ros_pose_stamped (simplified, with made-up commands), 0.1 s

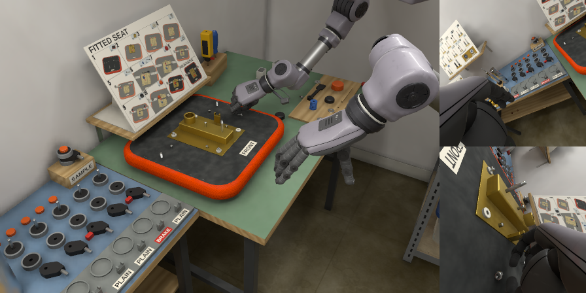R 246 -356 71, 15 -51 -85, 99 0 17, 5, tips 16 32 108, 22 61 109, 5 44 73, -11 40 65, -27 38 59. L 475 325 399, 6 7 -100, -74 67 0, 96, tips 15 12 123, 26 -105 124, 5 -106 125, -16 -106 122, -40 -102 103. Base. Camera 863 733 893, -35 -70 -62, -89 46 -3
right_pose: {position: {x: 0.2458, y: -0.3564, z: 0.0709}, orientation: {x: 0.694, y: 0.665, z: -0.127, w: 0.244}}
right_gripper: {position: 0.0049}
right_thumb: {thumb_x: 0.0158, thumb_y: 0.0325, thumb_z: 0.1078}
right_index: {index_x: 0.0222, index_y: 0.0610, index_z: 0.1089}
right_middle: {middle_x: 0.0050, middle_y: 0.0436, middle_z: 0.0726}
right_ring: {ring_x: -0.0113, ring_y: 0.0402, ring_z: 0.0646}
right_little: {little_x: -0.0272, little_y: 0.0381, little_z: 0.0586}
left_pose: {position: {x: 0.4748, y: 0.3245, z: 0.3989}, orientation: {x: -0.407, y: 0.913, z: 0.018, w: 0.040}}
left_gripper: {position: 0.0960}
left_thumb: {thumb_x: 0.0151, thumb_y: 0.0120, thumb_z: 0.1231}
left_index: {index_x: 0.0259, index_y: -0.1055, index_z: 0.1244}
left_middle: {middle_x: 0.0050, middle_y: -0.1062, middle_z: 0.1253}
left_ring: {ring_x: -0.0161, ring_y: -0.1063, ring_z: 0.1217}
left_little: {little_x: -0.0397, little_y: -0.1021, little_z: 0.1032}
base: {forward: 0.0000, left: 0.0000, turn_left: 0.000}

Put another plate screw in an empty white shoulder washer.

right_pose: {position: {x: 0.2452, y: -0.3563, z: 0.0689}, orientation: {x: 0.660, y: 0.679, z: -0.142, w: 0.290}}
right_gripper: {position: 0.0065}
right_thumb: {thumb_x: 0.0158, thumb_y: 0.0315, thumb_z: 0.1088}
right_index: {index_x: 0.0222, index_y: 0.0614, index_z: 0.1103}
right_middle: {middle_x: 0.0050, middle_y: 0.0443, middle_z: 0.0742}
right_ring: {ring_x: -0.0113, ring_y: 0.0402, ring_z: 0.0669}
right_little: {little_x: -0.0272, little_y: 0.0371, little_z: 0.0596}
left_pose: {position: {x: 0.4749, y: 0.3246, z: 0.3990}, orientation: {x: -0.407, y: 0.913, z: 0.018, w: 0.040}}
left_thumb: {thumb_x: 0.0150, thumb_y: 0.0119, thumb_z: 0.1231}
left_index: {index_x: 0.0259, index_y: -0.1054, index_z: 0.1244}
left_little: {little_x: -0.0397, little_y: -0.1020, little_z: 0.1032}
base: {forward: 0.0002, left: 0.0001, turn_left: 0.000}
